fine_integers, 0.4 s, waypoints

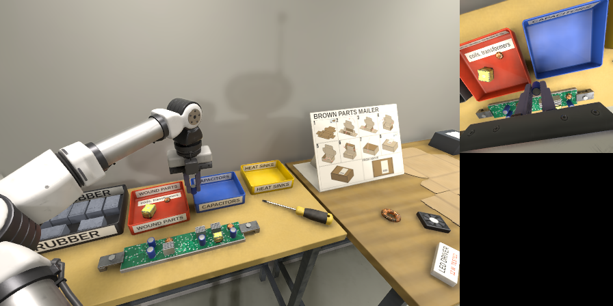R 723 -10 953, -1 0 -100, 7 -100 0, 17. Base. Camera 258 -19 1339, 84 -18 -51, -21 -98 0
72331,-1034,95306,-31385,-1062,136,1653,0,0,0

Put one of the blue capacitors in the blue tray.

75890,-6278,90907,-31411,-1055,52,24,1,0,0
